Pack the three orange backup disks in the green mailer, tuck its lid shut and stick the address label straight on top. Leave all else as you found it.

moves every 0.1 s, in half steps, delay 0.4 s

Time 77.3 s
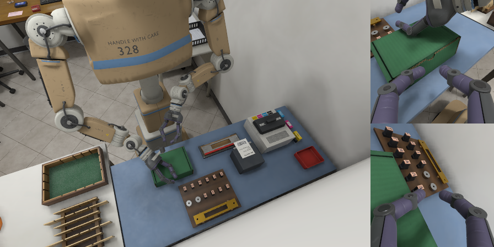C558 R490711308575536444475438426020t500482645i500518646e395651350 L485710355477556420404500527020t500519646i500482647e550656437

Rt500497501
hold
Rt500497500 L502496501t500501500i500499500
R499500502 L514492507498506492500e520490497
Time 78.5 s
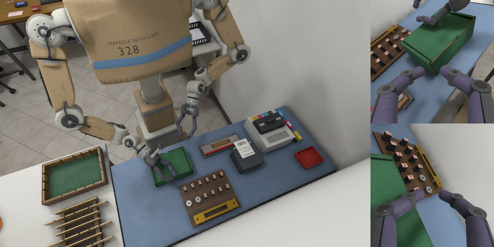C558 R488707309577536447477437425017t500482646i500516646e390649347 L508706362477554419414528543022t500520646i500481647e569645442

R466492503539470517500t500505500i500495500 L616514510479520460500e524472514
R466494503540470519500t500505500i500495500 L616514510479520460500e517480510
R466494503540470519500t500505500i500495500 L614516508481520459500e507488504
R468494504539472517500t500504500i500495500 L611518507483518457500e500498498
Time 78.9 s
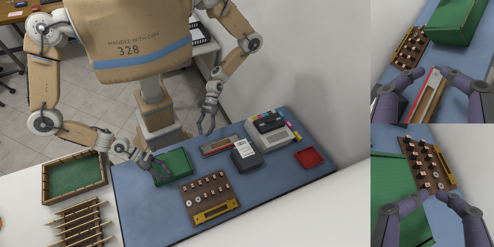C558 R482706311580553473498456410007t500488646i500511646e380636335 L533709364478548415436559550022t500520646i500481647e578635447

R472494503535474516500t500504498i500494497 L600518505485514458500
R478494502528480512500t500511495i500485493 L575514504490510468500
R484494502518488508500t500506498i500492497 L546508503495504479500
R490494502509492504500t500504499i500495498 L521504503498502490500
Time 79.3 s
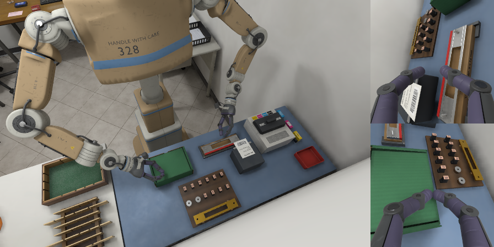C558 R476706312575566506521484404000t500493646i500507647e381625327 L558712365479542412465581547022t500520646i500481647e580632449

Rt500503499
Rt500503498
Ri500495498
Rt500503498
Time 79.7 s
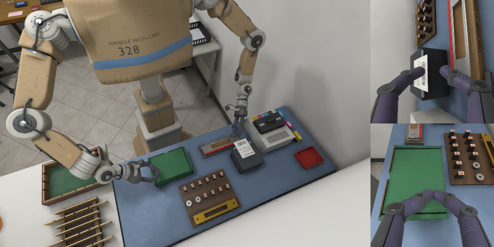C558 R472705313570568523532499405000t500494646i500507647e386622325 L570715365481541411482588544022t500520646i500481647e579634448

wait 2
R496498501
hold
Rt500503499i500496498
hold
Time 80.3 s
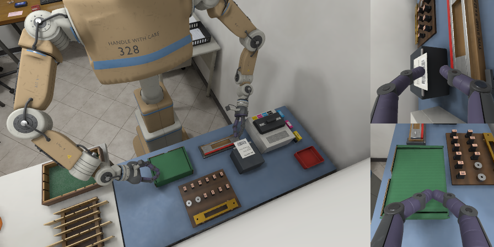C558 R472705313569568524533500405000t500494646i500507647e387622324 L570715365481540411482588544022t500520646i500481647e579635448

hold
L499496496
R499496502t500502498 L501496489t500499500i500501500
L506496482t500495498i500506498
L507496480t500499500i500501500
L509496477t500496498i500506498
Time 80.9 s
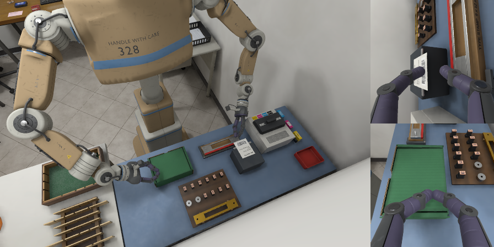C558 R472705313569568524533500405000t500494646i500507647e387622324 L570715365481541411482588544022t500520646i500481647e579635448

L507496478t500501501i500499501
L506496482
L503496489
L500496494500498498500
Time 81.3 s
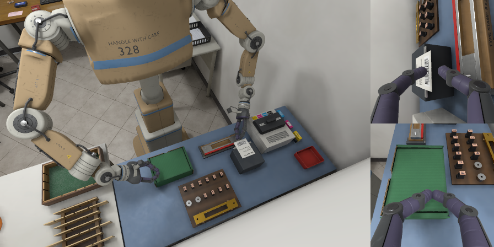C558 R472705313569568524533500405000t500493645i500506646e386622324 L572715360481540410482588544016t500517645i500484646e578635445

hold
hold
Lt500495500i500505500
hold
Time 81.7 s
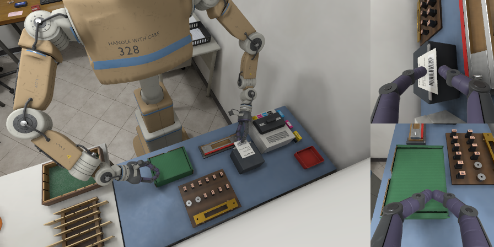C558 R472705313569568524533500405000t500493645i500506646e386622324 L573715357482540410483588543018t500518646i500484646e578636443

Lt500495500
Lt500495500i500505500
Lt500495500i500505500
Lt500495500i500505500
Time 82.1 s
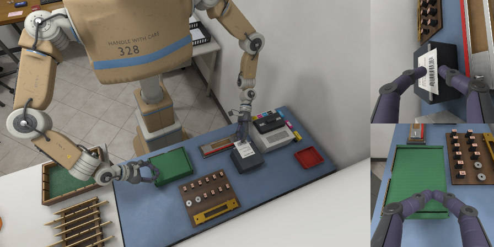C558 R472705313569568524533500405000t500493645i500506646e386622324 L573715357482540410483588543014t500516646i500485647e578636443

Lt500495500i500505500
Lt500497499i500504499
Lt500493497i500510495
Lt500489494i500517491
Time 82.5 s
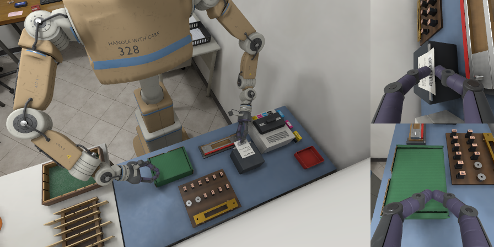C558 R472705313569568524533500405000t500493645i500506646e386622324 L573715357482540410483588543001t500509646i500492647e578636443

Ri500497498 Lt500488494i500519490
Lt500488494
hold
Rt500502499i500497499
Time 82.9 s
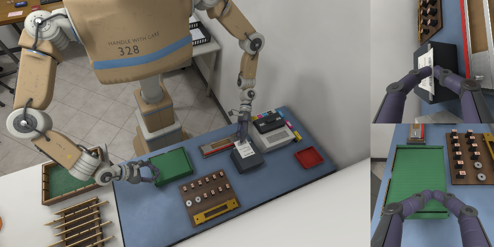C558 R472705313569568524533500405000t500493645i500506646e386622324 L573715357482540410483588543000t500507646i500493646e578636443

hold
hold
L499492502
L500484500
L501476496
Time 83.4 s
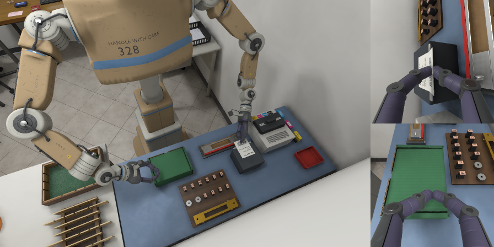C558 R472705313569568524533500405000t500493645i500507646e386622324 L573715357482540410483588543000t500506645i500494646e578636443

L502468493
L503460489
L505460488
L505460488e519468495
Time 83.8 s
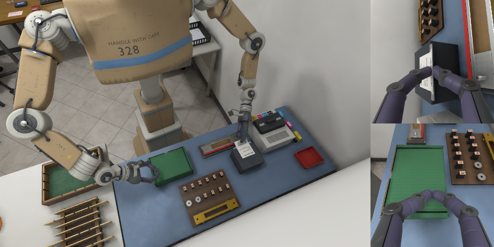C558 R472705313569568524533500405000t500493645i500507646e386622324 L573713356482540410483588543000t500506645i500494646e579634444

L501458487
L486460487
L466462486
L435464481498502499500
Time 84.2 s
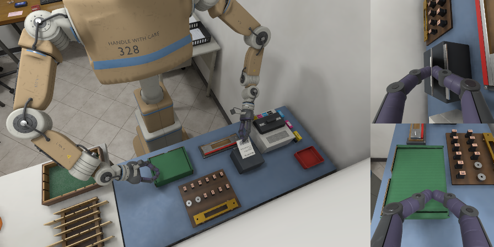C558 R472705313569568524533500405000t500493645i500507646e386622324 L574707354482541410483588543000t500505645i500494646e583629445

L412466477495502497500
L395468475495502497500e492510475
L388470475495502497500e487518466
L388474473496502499500e480528462
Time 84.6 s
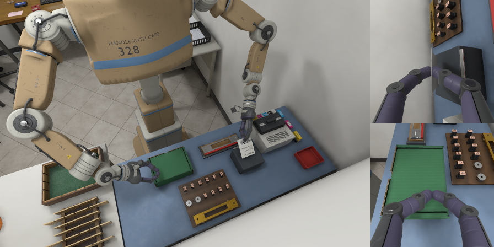C558 R472705313569568524533500405000t500493645i500507646e386622324 L570698351482540410483589543000t500505645i500494646e586623444

L385478471496502499500e471536458
L385482471496502501500e463540452
Rt500503499i500496499 L385490471496502501500e454546448
L385500471e441552447
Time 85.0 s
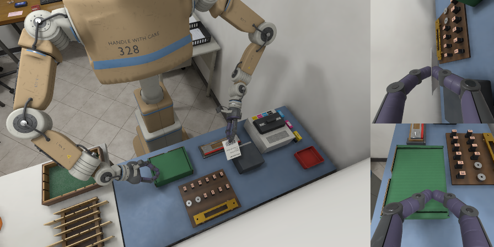C558 R472705313569568524533500405000t500493645i500507646e386622324 L548692345482538409485590541000t500505645i500494646e584626439

L386510473e429554450
L390518474e420552452
L390526474e410550455
L393528478500498500500e405546460
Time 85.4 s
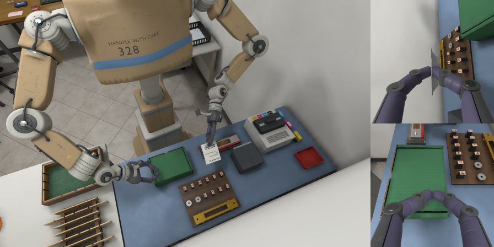C558 R472705313569568524533500405000t500493645i500507646e386622324 L523689339480535409485591538000t500505645i500494646e574636428

L402524480e409538467
L428516485e431524478
Rt500502499 L454510491e455512487
L479504497e477504491
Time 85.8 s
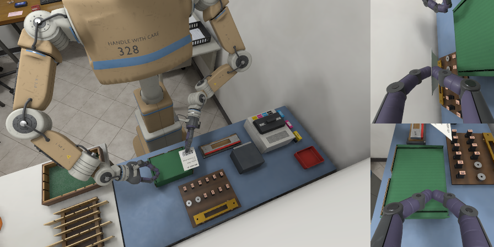C558 R472705313569568524533500405000t500493645i500507646e386622324 L499695333480535408485591538000t500505645i500494646e554647419

hold
hold
hold
hold
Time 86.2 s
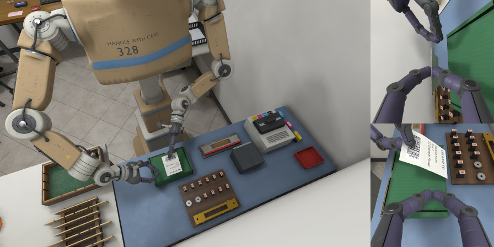C558 R471705313569568524533500405000t500493645i500506646e386622324 L485698329481535408485591538000t500505645i500494646e543651416

hold
hold
L503496505
hold
hold
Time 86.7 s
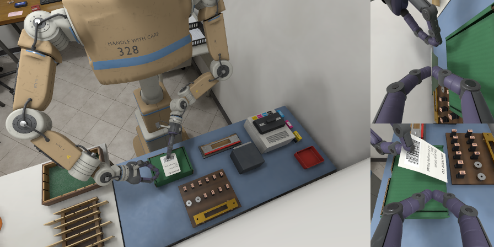C558 R472705313569568524533500405000t500493645i500506646e386622324 L485698329481535408485591538000t500505645i500494646e543651416

Li500519490
hold
L499500504
L497506505
L498512507500498500500
L499518511
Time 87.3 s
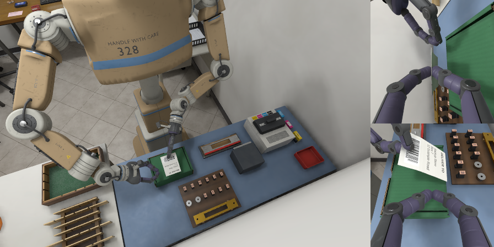C558 R472705313569568524533500405000t500493645i500506646e386622324 L485698329481535408485591538000t500505645i500494646e544651416

R503498503 L497520511500498500500
R508500506 L495522512
R515506509 L497522511
R521510511i500497499 L497524513500498500500
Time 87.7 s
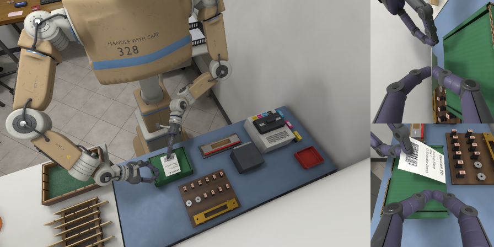C558 R472705313569568524533500405000t500493645i500506646e386622324 L484701330482535408485591538000t500505645i500494646e542652417

R526512514 L497520511505498503500
R526512514 L498514509514500505500
R526512514i500497498 L500510506523500509500
R526510512 L500504506530500513500e537480482
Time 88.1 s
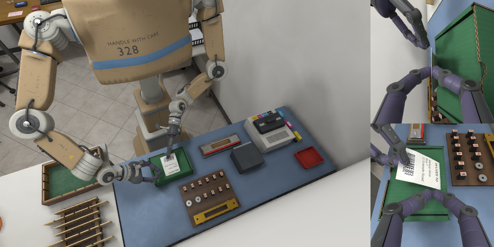C558 R474707314569568524533500405000t500493645i500506646e389623325 L483707332483535408485591538000t500505645i500494646e538654420

R524510513 L500500506528500513500
R517512510i500497499 L501498504518502508500
R513514509 L500498502511502503500
R511514510 L499496502505500503500
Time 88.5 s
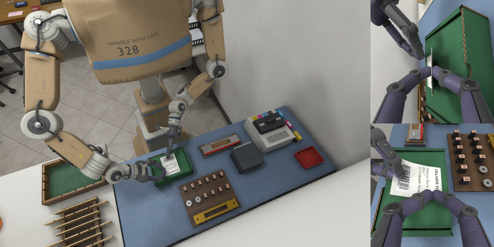C558 R480710316570568524533500406000t500493645i500506646e395626326 L483710334481548415479583552000t500505645i500494646e541653418

R508512506
R507508504
R503508503t500505498i500493497
Rt500512495i500483492
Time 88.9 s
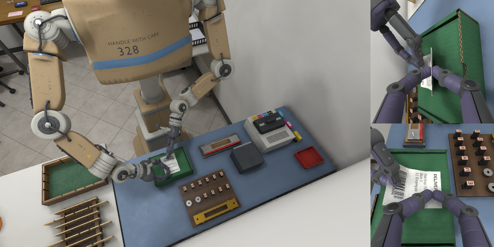C558 R483714317569568524533500405000t500493645i500507646e399629328 L483710334478555420476577559000t500505645i500494646e545651417

Rt500517492i500476487
R501506504
hold
L501498504502500500500t500495498i500510496
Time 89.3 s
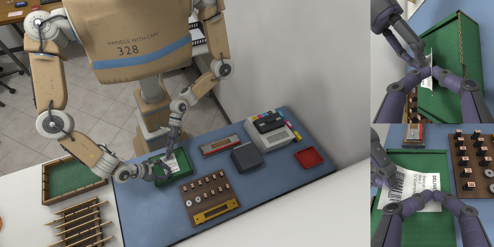C558 R484714317570567524533500406000t500494645i500506645e401629328 L483710334478555420476577559000t500505645i500494646e545651417

Rt500517492 L501498504504500501500t500501500i500501500
Ri500476487 L501496504507500502500t500502500i500498500
L501496506509500504500t500504500i500496500
L500498506509500504500t500507500i500492500
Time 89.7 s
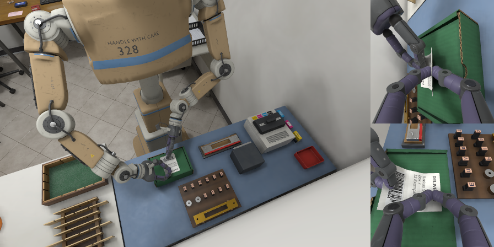C558 R484714317570567524533500406000t500494645i500505645e401629328 L483710334478556420476576560000t500506645i500494646e545651417

L499498504509500504500t500508500
L500496506507502504500t500508499
L498496507507502502500
L496496509509500502500t500504499
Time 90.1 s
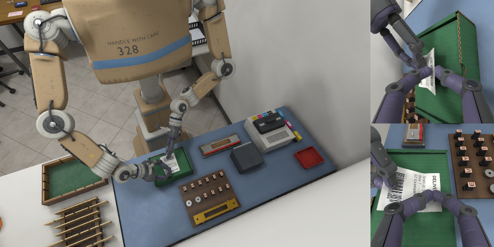C558 R484714317570567524533500406000t500495645i500505646e401629328 L483711334477560423474572564004t500511646i500490646e546650417

L497496511509500504500t500502500
R499506504 L497498511509502504500
L497496511509502504500t500501500
L496496509509500504500t500500501
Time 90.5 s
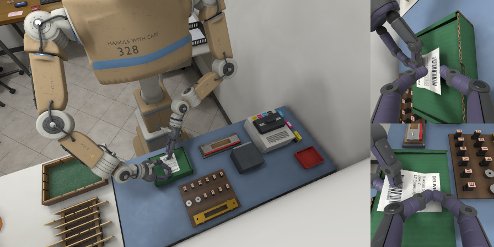C558 R484714317570567525533500406000t500494645i500505646e401629328 L483711334476564427473568568015t500517645i500485647e547649416

L496498509509500504500
L496498509509500504500t500500501
L498498507507502504500
L498496507507502502500t500500499
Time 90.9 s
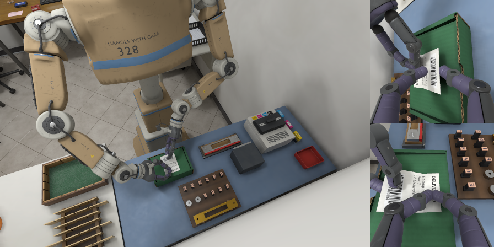C558 R485714318570567524533500406000t500495645i500505646e401629328 L483711335475568431471563572016t500517646i500485647e548649416

Lt500499500
hold
Lt500499500
hold
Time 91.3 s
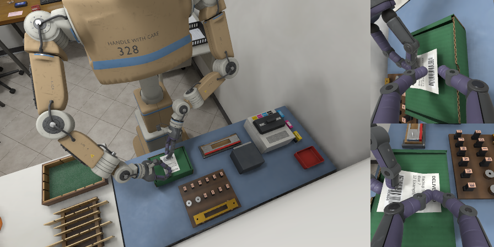C558 R485714318570567524533500406000t500495645i500505646e401629328 L482711336473571435470558576015t500517646i500485647e548649416

hold
hold
L498500500
hold
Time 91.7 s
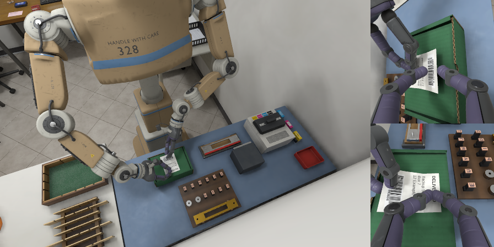C558 R485714318570567524533500406000t500495645i500505646e401629328 L482711336473571436470557576014t500516646i500485647e548649415

hold
hold
L501496510
L499494519499500502500
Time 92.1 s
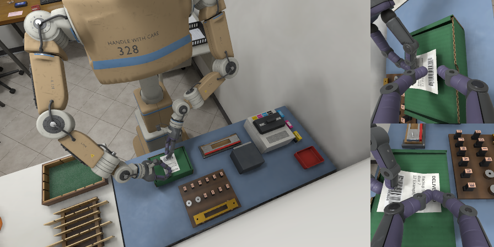C558 R485714318570567524533500406000t500495645i500505646e401629328 L482711336473571436470557576014t500516646i500485647e548649415

R499500504 L499494529e515500511
R498494507 L504490534t500506500i500494500
R494486518 L517480533t500518500i500482500
R493480531e473488492 L529474532t500522500i500477500
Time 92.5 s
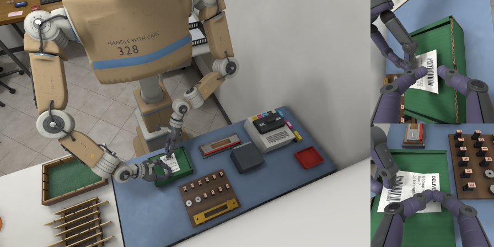C558 R485714318570567524533500406000t500495645i500505646e401629328 L482711337472571435470557576014t500516646i500485647e548649416

R492490535 L539470531
R493502531 L545466530
R495512522 L546464527i500496500
R499514511 L546466527
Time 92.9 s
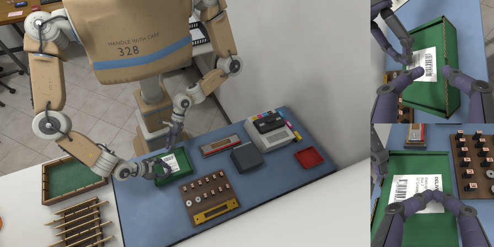C558 R484712321569568524532500405000t500495645i500505646e396628327 L485707344472571435470557576041t500530646i500472647e555648421

R499508504 L544468526
L539470525e540472519
R497494505 L529476517
R494488510 L517486510
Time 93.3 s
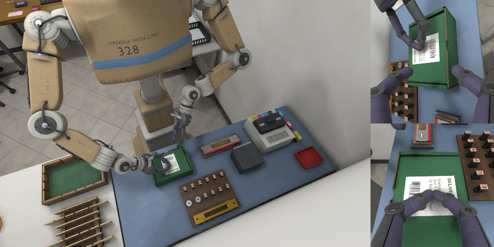C558 R483714325570568524533500405000t500495645i500505646e395630328 L495700350472571435470557576059t500538646i500462647e565644427

R491482521
R488486534
R488498532
R491510523500500500500
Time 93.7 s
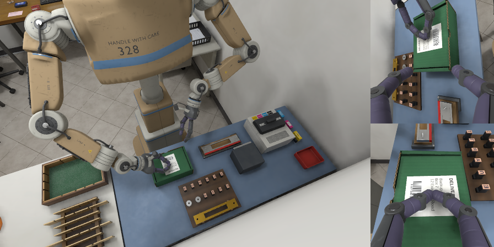C558 R483713326569568524532500405000t500495645i500505646e394629328 L502695353472571435469557576060t500538646i500462647e571639431

R497514513
R500510506
R499504502t500511495i500484492
Rt500510496i500485493
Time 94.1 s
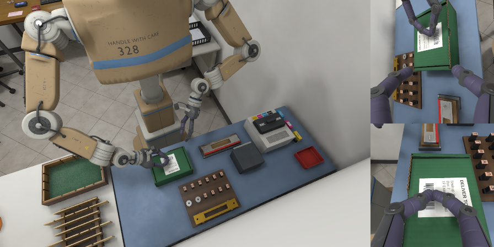C558 R481713331569568524532500405000t500495645i500505646e389630329 L502695353472571435470557576060t500538646i500462647e572639431

Rt500516492i500477487
Rt500517491i500475486
hold
R497506503
R497508503
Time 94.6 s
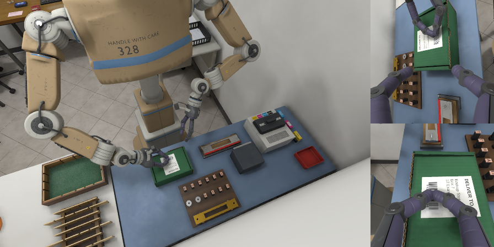C558 R481714332570568524533500405000t500495646i500505646e390631329 L502695353472571435470557576060t500538646i500462647e572639431

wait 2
R497500503
R496490501
R489474499
R482460494t500516491i500476486
R466456490t500506495i500487492
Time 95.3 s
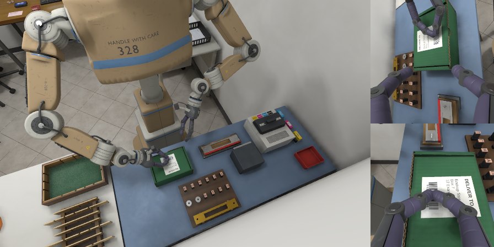C558 R481714332570568524532500405000t500495645i500506646e390631329 L502695353472571435470557576060t500538646i500462647e571639431

R453458485t500487500i500510499e457464486
R446462481t500474501i500526501
R441462478i500527502
R443464479t500482501
